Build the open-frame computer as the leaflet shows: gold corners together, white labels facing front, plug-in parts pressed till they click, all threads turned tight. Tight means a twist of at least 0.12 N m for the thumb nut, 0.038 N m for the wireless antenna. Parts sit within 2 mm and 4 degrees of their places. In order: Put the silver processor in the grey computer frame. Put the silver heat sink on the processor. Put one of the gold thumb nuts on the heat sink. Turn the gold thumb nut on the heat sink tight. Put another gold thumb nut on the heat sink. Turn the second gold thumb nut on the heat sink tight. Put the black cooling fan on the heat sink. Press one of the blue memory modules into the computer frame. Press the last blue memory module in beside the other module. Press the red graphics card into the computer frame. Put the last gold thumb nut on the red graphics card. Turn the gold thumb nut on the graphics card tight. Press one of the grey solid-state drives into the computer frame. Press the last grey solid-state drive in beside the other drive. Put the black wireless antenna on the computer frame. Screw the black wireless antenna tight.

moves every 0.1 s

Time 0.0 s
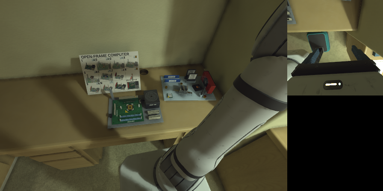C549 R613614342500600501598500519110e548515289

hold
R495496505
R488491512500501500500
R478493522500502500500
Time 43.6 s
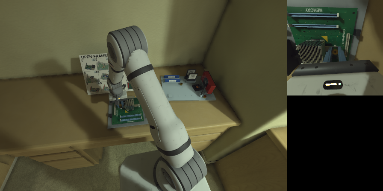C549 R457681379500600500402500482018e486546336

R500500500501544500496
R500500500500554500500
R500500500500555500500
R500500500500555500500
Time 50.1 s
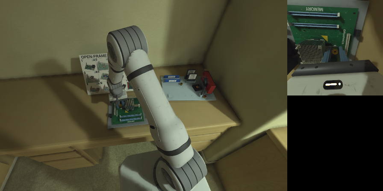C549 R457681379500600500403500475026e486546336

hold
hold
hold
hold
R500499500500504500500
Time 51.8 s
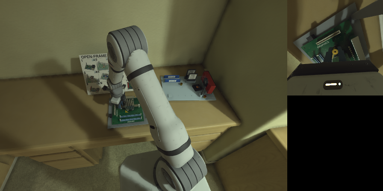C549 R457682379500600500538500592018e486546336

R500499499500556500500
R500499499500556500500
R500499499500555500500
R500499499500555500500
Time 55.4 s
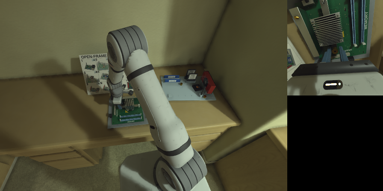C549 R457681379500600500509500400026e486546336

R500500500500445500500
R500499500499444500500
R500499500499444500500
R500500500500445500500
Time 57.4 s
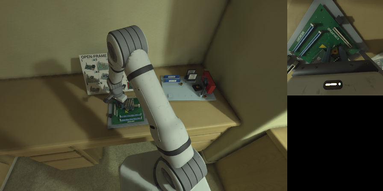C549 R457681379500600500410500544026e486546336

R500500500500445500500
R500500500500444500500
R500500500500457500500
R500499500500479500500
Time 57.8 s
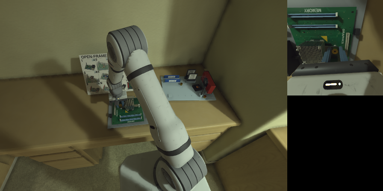C549 R457681379500600500403500477026e486546336

hold
hold
R500500500500501500488
hold
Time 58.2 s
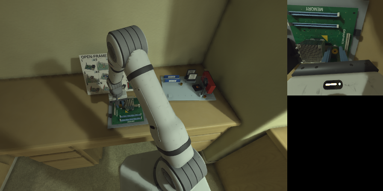C549 R457681379500600500403500475025e486546336

hold
hold
hold
hold
R500500499500512500500
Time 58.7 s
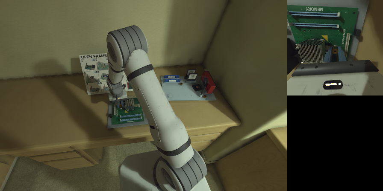C549 R457681379500600500403500478018e486546336

R500500499500534500500
R500500499500550500500
R500500499500555500500
R500500499500556500500
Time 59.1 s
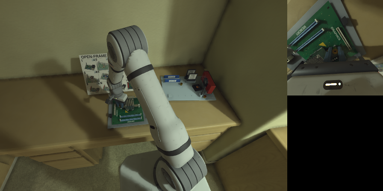C549 R457681379500600500412500548018e486546336

R500500499500556500500
R500500500500556500500
R500500500500555500500
R500500500500555500500
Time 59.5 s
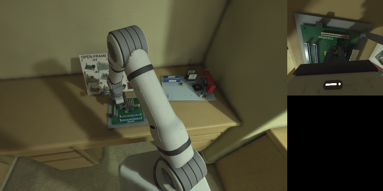C549 R457681379500600500477500597018e486546336

R500500500500556500500
R500500500500556500500
R500500500500555500500
R500500500500555500500
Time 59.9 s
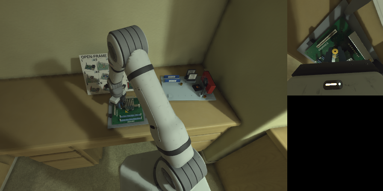C549 R457681379499600500556501583018e487546336

R500500500500556499500
R500499500500556499500
R500499500500555500500
R500499500501555500500
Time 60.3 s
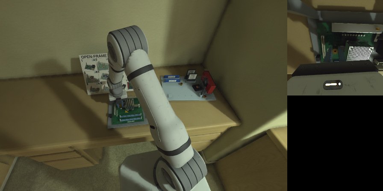C549 R457681379500600500599500514018e487546336

R500499500501555500500
R500499500500555500500
R500499500500556500500
R500499500500556500500
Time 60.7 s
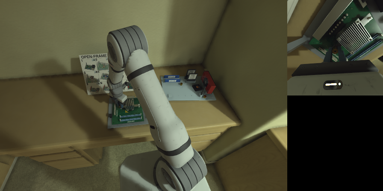C549 R457681379500600500577500436018e487546336

R500499500500555500500
R500499500500555500500
R500499500500555500500
R500499500500556500500
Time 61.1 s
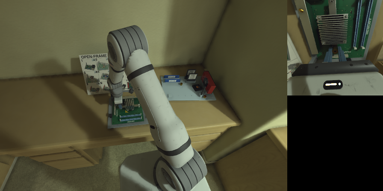C549 R457681379499600500504500400018e487546336

R500499500500556499500
R500499500500543499500
R500499500500520500500
R500499500501505500500
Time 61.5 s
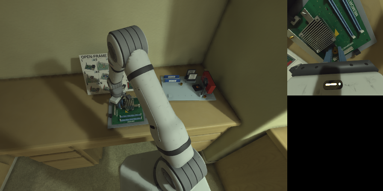C549 R457681379500600500456500410018e487546336

hold
R500499500500500500500
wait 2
R500499500500500500510
R500499500500500500508
hold
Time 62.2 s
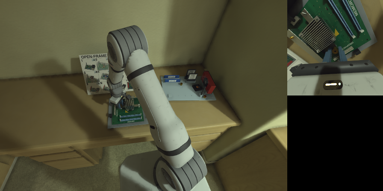C549 R457681379500600500456500410026e486546336

hold
R500500499500487500500
R500500499500465500500
R500500500500450500500
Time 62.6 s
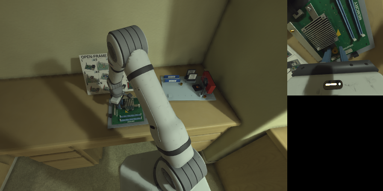C549 R457681379500600500479500402026e486546336

R500500500500446500500
R500500500500445500500
R500500500499444500500
R500500500499445500500
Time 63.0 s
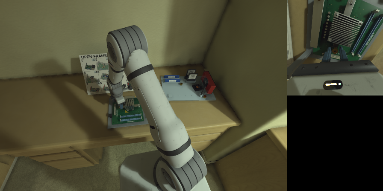C549 R457681379500600500557500418026e486546336

R500500500500445500500
R500499499500445500500
R500499499500444500500
R500500500499444500500
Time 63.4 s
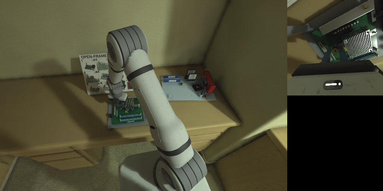C549 R457681379500600500599500487026e486546336

R501500500499445500500
R501500500500445500500
R500500500500445501500
R499500500500445500500
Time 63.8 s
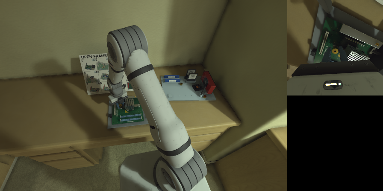C549 R457681379499600500576500565026e487546336

R500500500500445500500
R500499500500444500500
R500499500500444500500
R500500500500445500500
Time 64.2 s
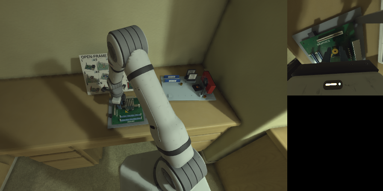C549 R457681379500600500503500600026e486546336

R500500500500445500500
R500500500500445500500
R500500500500445500500
R500500499500444500500
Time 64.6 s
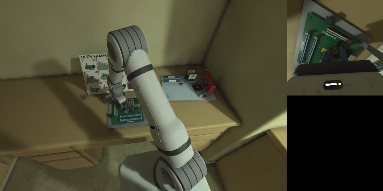C549 R457681379500600500428500570026e486546336

R500499500500444500500
R500499500500445500500
R500500500500445500500
R501500500500457500500
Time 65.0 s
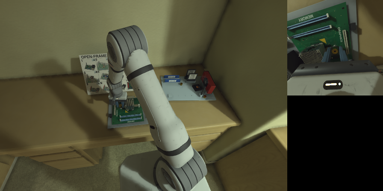C549 R457681379500600500400500493026e486546336

R501500500500479500500
hold
hold
R500500500500501500488
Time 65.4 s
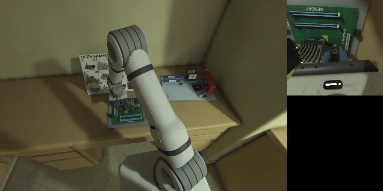C549 R457681379500600500403500475026e486546336

hold
hold
hold
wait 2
R500499499500512500500
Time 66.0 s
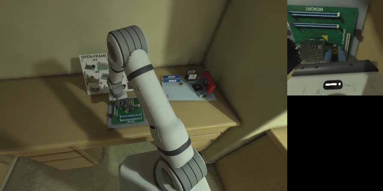C549 R457681379500600500403500476018e486546336

R500499499500534500500
R500499499500549500500
R500499499500554500500
R500499500500556500500
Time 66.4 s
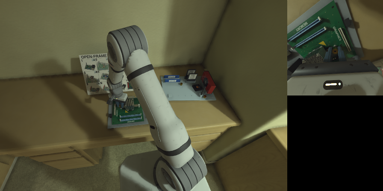C549 R457681379500600500408500538018e486546336

R500499500500556500500
R500499500500555500500
R500499500500555500500
R500499500500555500500
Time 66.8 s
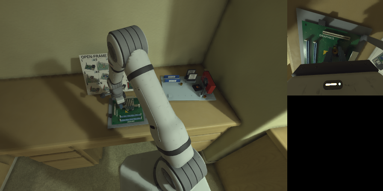C549 R457681379500600500466500594018e487546336

R500499500500555500500
R500499500500555500500
R500499500500555500500
R500499500500555500500
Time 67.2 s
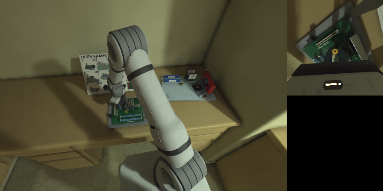C549 R457681379499600500546500589018e487546336

R500499500500555499500
R500499500500555499500
R500499500500555500500
R500499500501555500500
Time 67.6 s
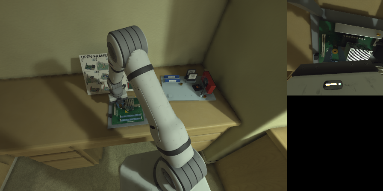C549 R457681379500600500597500526018e486546336

R500499500501555500500
R500499500500555500500
R500499500500556500500
R500499500500556500500
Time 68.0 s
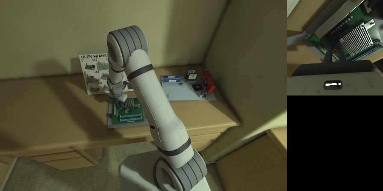C549 R457681379500600500584500446020e486546336

R500499499500556500500
R500499499500556500500
R500500500500555500500
R500500500500543499500
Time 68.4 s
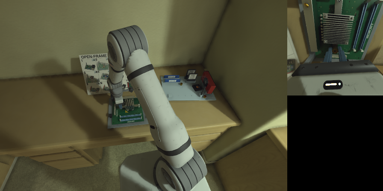C549 R457681379499600500517500402020e487546336

R500500500500521499500
hold
hold
hold
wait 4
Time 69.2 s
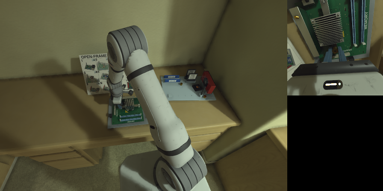C549 R457681379500600500499500400019e486546336

R500501499500520500500
R500501499501536500500
R500500499500526500500
R500500499500509500500
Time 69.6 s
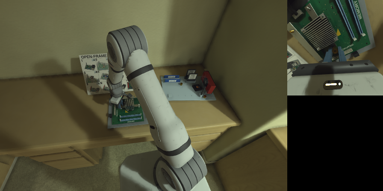C549 R457681379500600500467500406018e486546336

R501500499
hold
R501500499500501500510
R501500499500501500508
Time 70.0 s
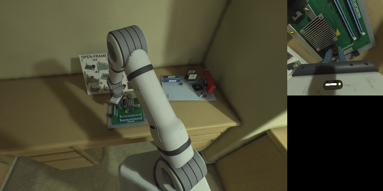C549 R457681379499600501465500406018e486546336

hold
hold
hold
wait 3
R500489500
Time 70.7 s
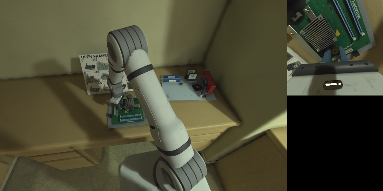C549 R457681379500600500464500407026e486546336

R501477501500499500500
R505467502500498500500
R511463505499496500500
R521468511499490500500
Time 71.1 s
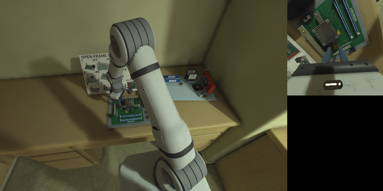C549 R459669380499600500468500405026e492538331

R531476516500484500505
R538484519500482500500
R541488521500482500500
R543492523500482499500
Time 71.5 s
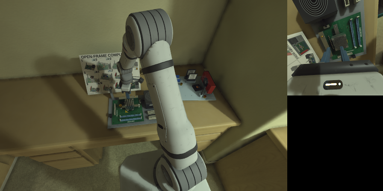C549 R475661388499600500492500400031e502534331

R545494523500482499500
R547497523500482500500
R548498524500482500500
R548500524500481499500
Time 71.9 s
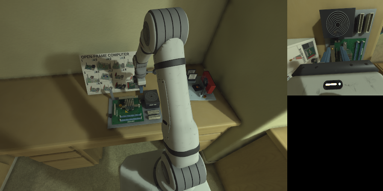C549 R495659399499600500520500402031e512535335

R548501524500481499500
R548503525500482500500
R549504525500482500500
R549505524500482500500
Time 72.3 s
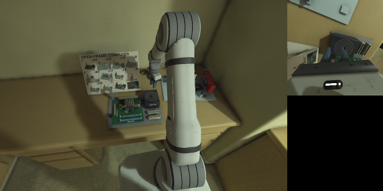C549 R516660409499600500546500411031e523539342

R548506524500482500500
R548507524500482499500
R548508524500482499500
R547509524500482500500
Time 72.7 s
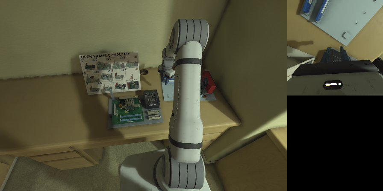C549 R537663420500600499568500427031e533546349

R547510524501482500500
R546512523501482500500
R545513522500482500500
R543515522500482499500
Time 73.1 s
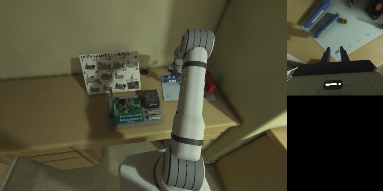C549 R557668430499600499586500448031e544557356

R540517521501482499500
R534518517501483500500
R528518513500485500500
R519518509500491500500
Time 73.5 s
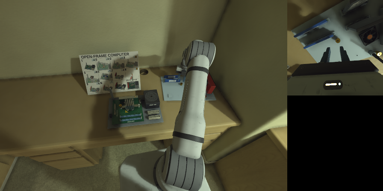C549 R572676438500600500596500472031e552570361

R510516506500496499500
R504510502
R501503500501500500500
hold
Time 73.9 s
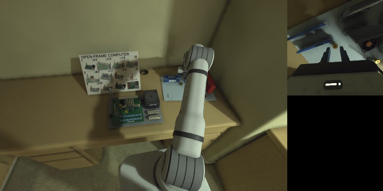C549 R575680440500600500597500475031e554574363

R500499500
hold
hold
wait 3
R500507500
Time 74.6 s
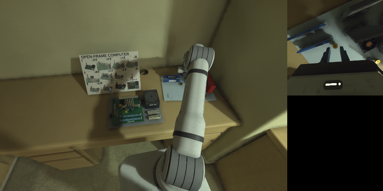C549 R575680440500600500597500475031e554574363

R501514501
R501516501500499500500
R500513500
R500509500
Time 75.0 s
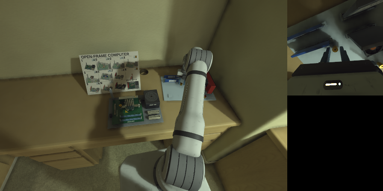C549 R575687440500600500597500476031e554578364

R500506500
hold
R500501499
R500500500500500500469
